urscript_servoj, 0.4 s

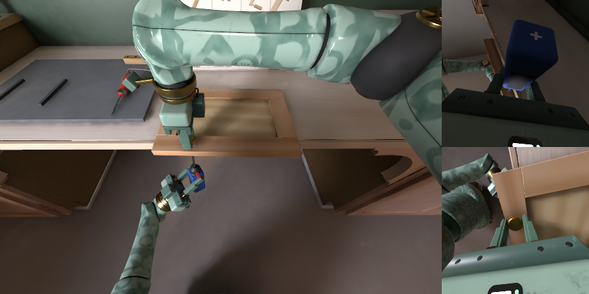R joints 123 0 -91 85 134 -109 30, 525 77 804, 0 1 -100, 100 1 0, 30. L joints 21 -8 9 74 151 -100 -88, 522 78 634, 42 -73 54, 87 50 -1, 42. Torso joints 85. Base. Head 0 53. Camera 274 0 1101, 60 0 -80, 0 -100 0
servoj([2.1502, -0.0087, -1.5824, 1.4827, 2.3435, -1.9022, 0.5252]) # right
rq_move(184) # right
servoj([0.3582, -0.1452, 0.1615, 1.3001, 2.6437, -1.7408, -1.5433]) # left
rq_move(158) # left
set_torso([0.085])
set_base([0.000, 0.000, 0.0000])
set_head([0.0001, 0.9218])

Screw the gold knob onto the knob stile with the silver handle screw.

servoj([2.1372, -0.0085, -1.5882, 1.4850, 2.3290, -1.8939, 0.5243]) # right
rq_move(255) # right
servoj([0.3589, -0.1505, 0.1585, 1.3119, 2.6433, -1.7398, -1.5473]) # left
rq_move(182) # left
set_base([0.000, 0.000, -0.0001])
